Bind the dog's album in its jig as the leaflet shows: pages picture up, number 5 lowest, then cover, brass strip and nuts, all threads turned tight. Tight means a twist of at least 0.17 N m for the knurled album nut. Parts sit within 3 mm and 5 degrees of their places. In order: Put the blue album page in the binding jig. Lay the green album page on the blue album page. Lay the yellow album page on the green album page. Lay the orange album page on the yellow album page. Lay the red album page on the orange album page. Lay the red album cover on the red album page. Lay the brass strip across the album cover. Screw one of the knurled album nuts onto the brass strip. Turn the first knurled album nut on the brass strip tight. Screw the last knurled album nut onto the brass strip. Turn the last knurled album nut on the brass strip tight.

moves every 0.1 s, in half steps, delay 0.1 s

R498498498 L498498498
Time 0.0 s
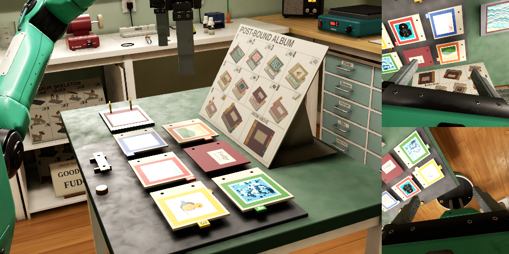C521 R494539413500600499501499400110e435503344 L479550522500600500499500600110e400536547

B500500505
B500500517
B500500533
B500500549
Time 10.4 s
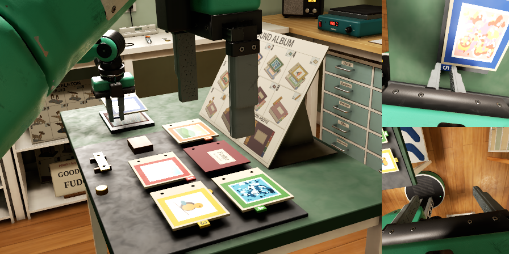C521 R500539357500600499540500408110e453526289 L437610556495599511593501537019e348564562

hold
hold
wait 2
L500498496
hold
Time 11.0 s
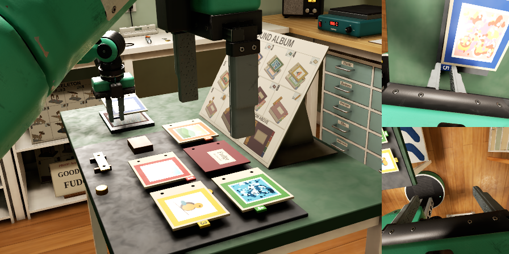C521 R500539357500600499540500408110e453526289 L437611557495599511593501537019e348564562

hold
hold
L496490500490502495500
L494482500483504491500
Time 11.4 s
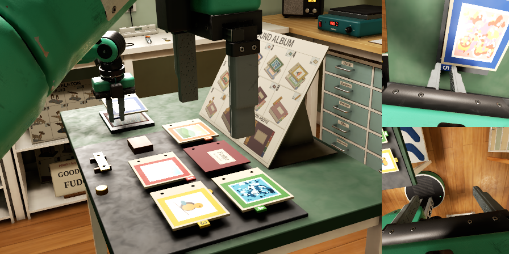C521 R500539357500600499540500408110e453526289 L437611556495599511593501536019e348564562

L494480501479504490500
L498484502481502492500
L500492500484500495500
L498496500488500495500
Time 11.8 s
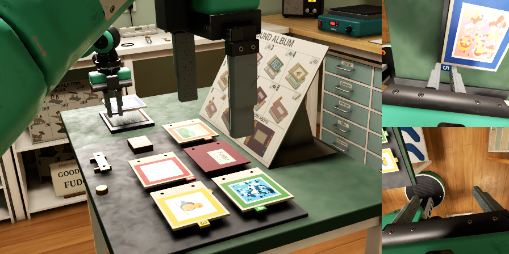C521 R500539357500600500540500408110e453526289 L437607557502600496594500535019e344567562

L498500500
hold
L500502496
L500504496
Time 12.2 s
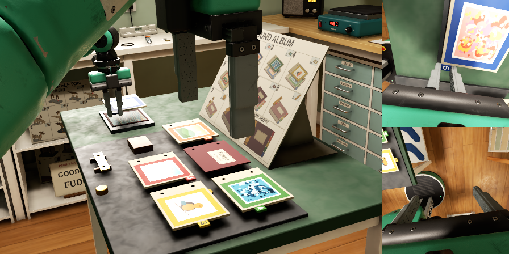C521 R500539357500600500540500408110e453526289 L436607557503600493594500535019e343569563

L500506498
L498506500502500500500
L498512500
L498518500
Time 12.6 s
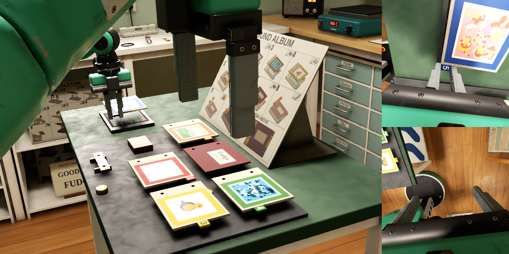C521 R500539357500600499540500408110e453526289 L437609557503600493594499535019e343569563

L498522500
L498522500
L498522500
L498520498
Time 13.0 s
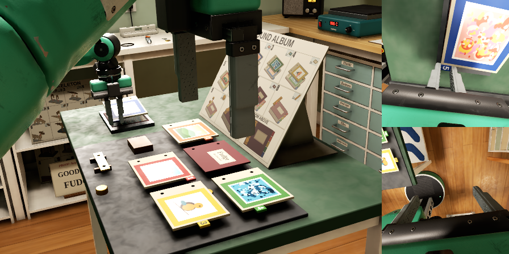C521 R500539357500600500540500408110e453526289 L436614557503600494594500535019e343571563

L500514498
L500508498
hold
L498502496
hold
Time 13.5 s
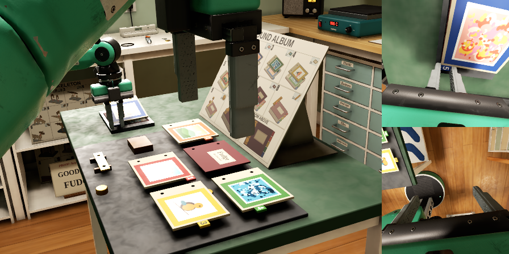C521 R500539357500600500540500408110e453526289 L437616557503600494594499535019e343572563

hold
L500486496486500497500
L500470494474500494500
L500458494471500492500
L499460494475500492500
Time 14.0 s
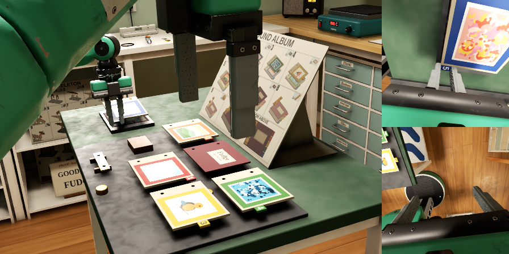C521 R500539357500600499540500408110e453526289 L437613556506598482594501535019e342573563

L498476496484500495500
hold
L500496500494498498500
L500492500490498497500
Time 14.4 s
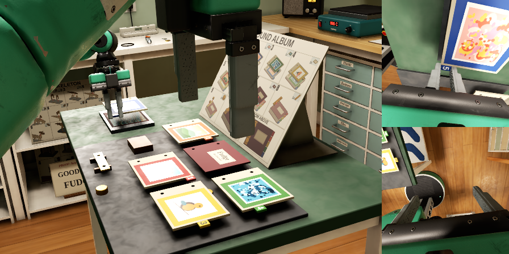C521 R500539357500600499540500408110e453526289 L437609556509596473594501535019e341574563

L498492502488500495500
L498494500490500495500
L498498498494500498500
L498500498
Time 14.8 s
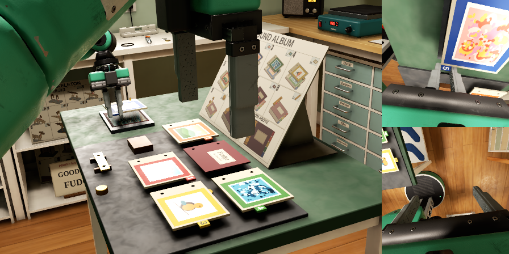C521 R500539357500600499540500408110e453526289 L437608556512593465593501536019e340575563

L500502496
L500502496
L498504498
L498506500502500500500
